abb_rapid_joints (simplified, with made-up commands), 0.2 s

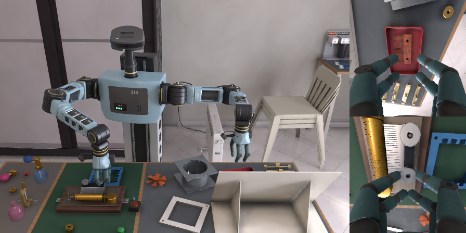R joints 101 11 -106 78 -77 79 52, 498 -1 882, 0 0 -100, -98 -22 0, 21, tips 18 -18 131, 19 20 131, -19 7 127, -19 -8 127. L joints 102 116 -92 111 88 -100 16, 275 551 920, 0 0 -100, -94 -35 0, 31, tips 19 23 131, 19 -24 131, -19 -23 131, -19 23 131. Torso joints 624. Base. Camera 1536 478 1733, -88 -15 -45, -17 99 0
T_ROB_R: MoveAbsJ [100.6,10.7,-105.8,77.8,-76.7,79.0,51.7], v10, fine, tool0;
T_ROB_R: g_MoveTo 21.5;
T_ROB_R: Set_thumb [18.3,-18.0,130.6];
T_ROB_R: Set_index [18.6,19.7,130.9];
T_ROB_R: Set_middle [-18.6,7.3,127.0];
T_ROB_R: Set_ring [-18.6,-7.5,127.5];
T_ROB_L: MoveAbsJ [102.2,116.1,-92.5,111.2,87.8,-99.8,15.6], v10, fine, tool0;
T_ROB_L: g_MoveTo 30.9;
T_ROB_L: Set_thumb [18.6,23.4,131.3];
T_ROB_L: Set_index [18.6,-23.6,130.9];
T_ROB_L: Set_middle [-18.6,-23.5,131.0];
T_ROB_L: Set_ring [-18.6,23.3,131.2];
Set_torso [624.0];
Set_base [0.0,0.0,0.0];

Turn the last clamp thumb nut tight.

T_ROB_R: MoveAbsJ [101.4,9.5,-107.3,75.0,-75.2,78.0,83.1], v60, fine, tool0;
T_ROB_R: g_MoveTo 6.8;
T_ROB_R: Set_thumb [18.3,-10.0,128.6];
T_ROB_R: Set_index [18.6,6.6,126.9];
T_ROB_R: Set_middle [-18.6,6.9,126.5];
T_ROB_R: Set_ring [-18.6,-8.5,127.5];
T_ROB_L: MoveAbsJ [102.1,116.1,-92.5,111.2,87.8,-99.8,15.6], v10, fine, tool0;
T_ROB_L: g_MoveTo 31.0;
T_ROB_L: Set_thumb [18.6,23.1,131.3];
T_ROB_L: Set_index [18.6,-23.4,131.3];
T_ROB_L: Set_middle [-18.6,-23.4,130.9];
T_ROB_L: Set_ring [-18.6,22.8,131.1];
Set_base [0.1,0.0,0.0];
